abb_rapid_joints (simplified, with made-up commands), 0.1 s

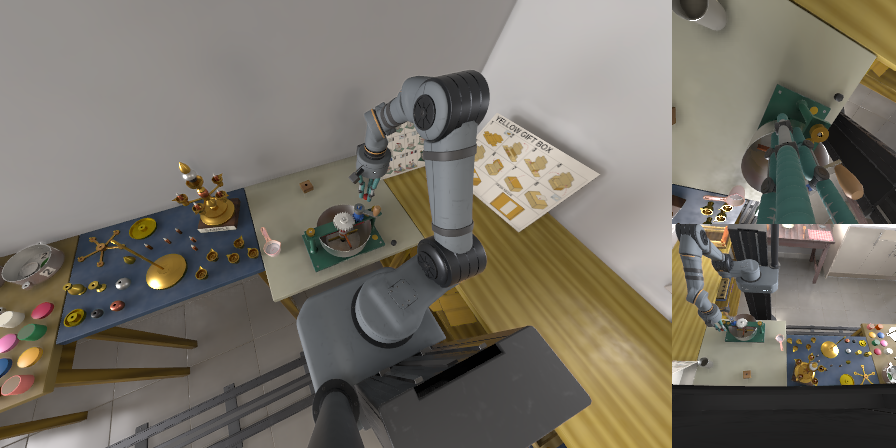R joints 77 -76 29 107 -14 50 8, 454 -161 177, 1 0 -100, -38 -93 0, 21. Torso joints 803. Base. Head -22 58. Camera 4 143 822, 49 -20 -85, -37 -93 0
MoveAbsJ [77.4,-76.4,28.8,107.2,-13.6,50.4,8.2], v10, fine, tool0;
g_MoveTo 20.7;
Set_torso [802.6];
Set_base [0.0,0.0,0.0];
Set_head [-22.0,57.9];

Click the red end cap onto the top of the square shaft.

MoveAbsJ [74.7,-78.1,20.7,108.8,-15.7,58.6,6.6], v400, fine, tool0;
g_MoveTo 11.2;
Set_base [0.0,0.2,0.0];
Set_head [-21.8,57.8];
